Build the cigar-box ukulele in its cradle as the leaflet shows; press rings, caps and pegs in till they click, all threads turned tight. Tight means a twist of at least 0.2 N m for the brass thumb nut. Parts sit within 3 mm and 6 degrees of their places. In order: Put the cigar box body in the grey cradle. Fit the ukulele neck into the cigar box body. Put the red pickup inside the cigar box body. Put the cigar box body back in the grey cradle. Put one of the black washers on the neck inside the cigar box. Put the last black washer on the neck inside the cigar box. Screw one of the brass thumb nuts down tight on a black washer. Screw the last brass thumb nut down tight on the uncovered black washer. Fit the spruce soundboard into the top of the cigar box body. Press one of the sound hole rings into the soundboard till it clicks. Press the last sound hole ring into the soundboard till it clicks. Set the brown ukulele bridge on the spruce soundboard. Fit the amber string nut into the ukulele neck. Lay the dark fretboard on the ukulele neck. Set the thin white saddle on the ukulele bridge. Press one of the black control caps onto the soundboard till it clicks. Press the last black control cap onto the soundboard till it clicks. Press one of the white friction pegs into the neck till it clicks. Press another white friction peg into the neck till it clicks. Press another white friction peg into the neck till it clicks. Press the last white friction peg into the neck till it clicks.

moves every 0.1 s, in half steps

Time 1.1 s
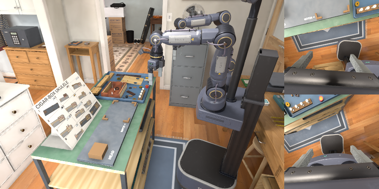C531 R565611579500600500549500587110e637548596 L519612485499600500549500587110e590550467

R496502499 L497504498
R496502499 B502501504
B508502513
B517505526
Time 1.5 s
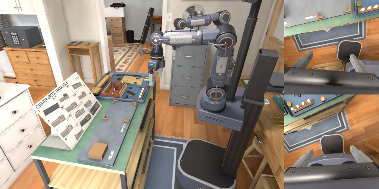C531 R563611577499600500547500588110e635548596 L519611482499600500547500588110e590550466

B526509541
B534512554
B539513562
B543514568
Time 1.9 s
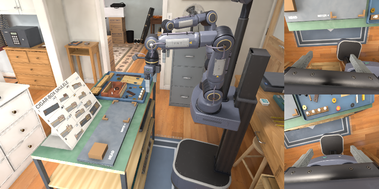C531 R539612567500600500532500595110e610549597 L511612466500600500532500595110e583550462

B545516573
B546517577
B546518578
B546517575
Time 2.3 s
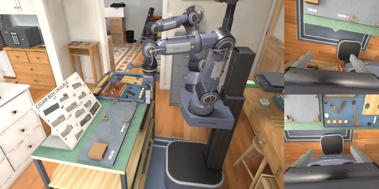C531 R514612545500600500510500599110e576549590 L508612440500600500510500599110e579550453

B545516573
B541514567
B535512557
B528510545
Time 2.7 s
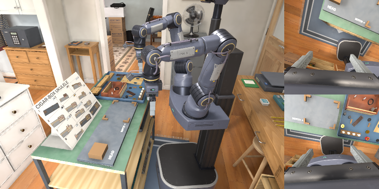C531 R494611521500600500491500600110e544549577 L509612417500600500491500600110e578550443

B521507534
B515504524
hold
hold
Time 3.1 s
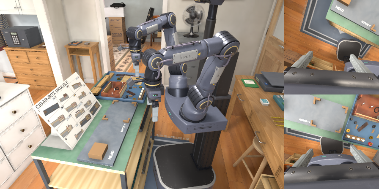C531 R491611515500600500487500599110e540548576 L510612412500600500486500599110e580550442

hold
hold
hold
hold
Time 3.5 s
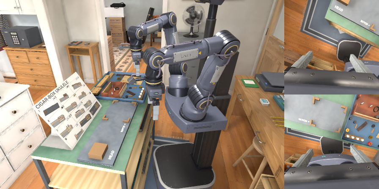C531 R491611516500600500487500599110e540548577 L510612413500600500487500599110e581550443

hold
hold
hold
hold
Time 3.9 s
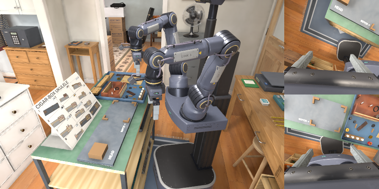C531 R492611516500600500487500599110e541548577 L511612413500600500487500599110e581550442

R491492516500492500496 L508502520500492500500
R482482532500482500483 L521502542500482500500
R470480560500468500500 L534500566500470500500
R455486583500452500473 L540502578501464498500
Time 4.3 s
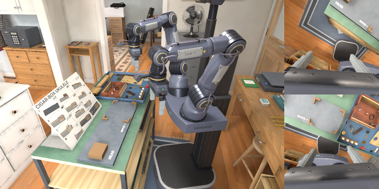C531 R486607527499600500465500594079e541548582 L518612425499600500468500595110e590550445

R445494601500442500500 L534502569501468498500
R441498610501436498483 L524502549501478498500
R440504612501434498500 L510502527501488498500
R440512612500432500485
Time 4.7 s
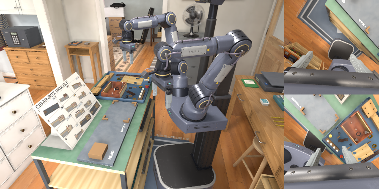C531 R474607550500600499426500567049e540550588 L521612431500600500458500591110e595550446

R443534607500436500500
R445558601500440500491
R454584582502450501500
R461600568502460501495
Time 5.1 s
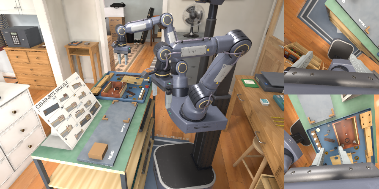C531 R465620566500600500408500539035e537551590 L521612431500600500458500591110e594550446

R472614553500468500500
R479620539500476500500
R483626527500484500500
R487624518502490501497
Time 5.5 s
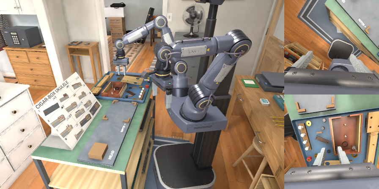C531 R461645574501600500403501524032e528555591 L521612431500600500458500591110e595550446

R491616513500492500500
R494602508499496502500
R497578505
R499556502
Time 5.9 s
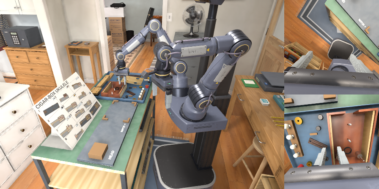C531 R461665575500600500402500521032e518561590 L521612431500600500458500591110e595550446

R497528500
hold
hold
R496502502
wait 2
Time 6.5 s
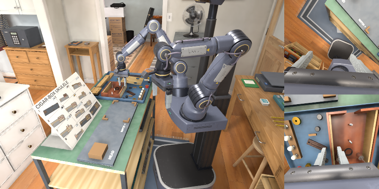C531 R461666575500600500402500521032e517561590 L521612431500600500458500591110e595550446

R496504502 L495502504
R493506503 L494504505
R492506504
hold
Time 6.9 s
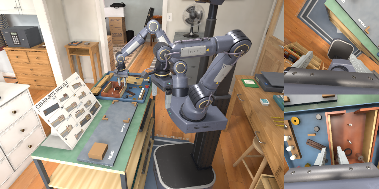C531 R460666575500600500402500521032e517561590 L521612432500600500458500591110e594550446

L496502502
hold
R497508500
R498524499501498498500
R501540498
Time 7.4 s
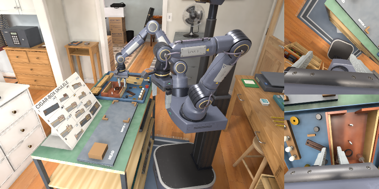C531 R460669575500600500402500521032e516562590 L521612432500600500458500591110e594550446

R500554500
R497556500
R496550502
R496538502
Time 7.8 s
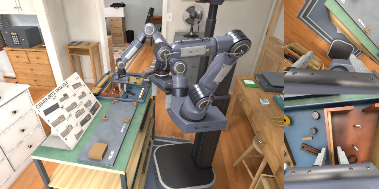C531 R460679575500600500402500521032e510566589 L521612432500600500458500591110e594550446

R498522503
hold
hold
R496504502500500500468
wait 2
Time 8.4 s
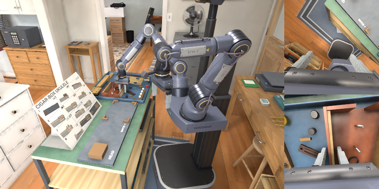C531 R461681575500600500402500521032e509567589 L521612432500600500458500591110e594550446

hold
hold
hold
hold
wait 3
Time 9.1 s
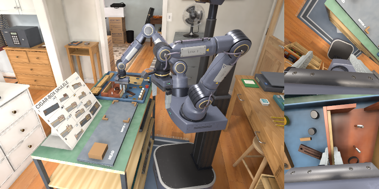C531 R461681575500600500402500521012e509567589 L521612432500600500458500591110e594550446

R499484502
R503464500
R523440492
R550432484
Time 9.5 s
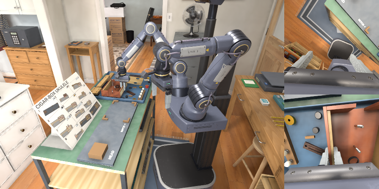C531 R463674574501600500402501521012e514563590 L521612432500600500458500591110e594550446

R581448472
R597478456
R582496426
R553502398
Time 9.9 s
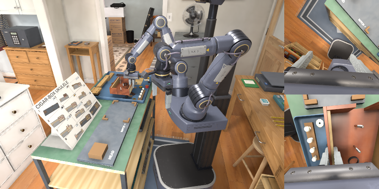C531 R481666564500600500402500521012e528555589 L521612432500600500458500591110e594550446

R523502381e503486444
R503502375
R487502373
R481502378
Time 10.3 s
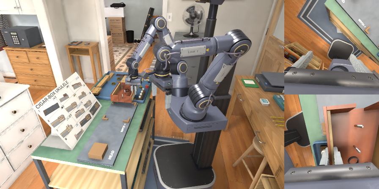C531 R484666538501600501402501521012e523555576 L521612432500600500458500591110e594550446

R479504384
R480506387
R479510399
R481514410
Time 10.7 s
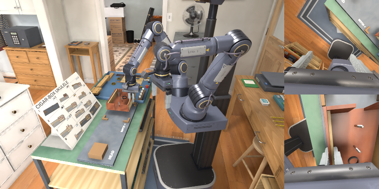C531 R480668512501600501402501521012e515561558 L521612432500600500458500591110e594550446

R487522439
R491526464
R495520487
R495508497499500502500
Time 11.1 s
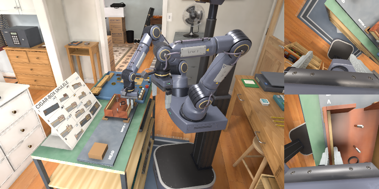C531 R480671505501600500402501521012e513564554 L521612432500600500458500591110e594550446

R496502502
hold
hold
hold
R496504502
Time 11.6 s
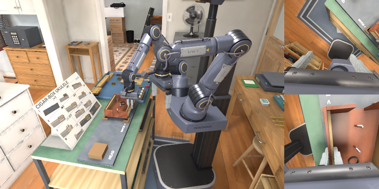C531 R480672505500600500402500521012e513564554 L521612432500600500458500591110e594550446

R496506502
R494508501500500503500
R494510501
R496510502
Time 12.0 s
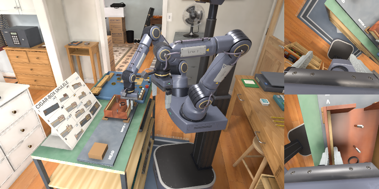C531 R479673505500600500402500521012e512564554 L521612432500600500458500591110e594550446

R496510502
R496510502
R497508500
R497508500
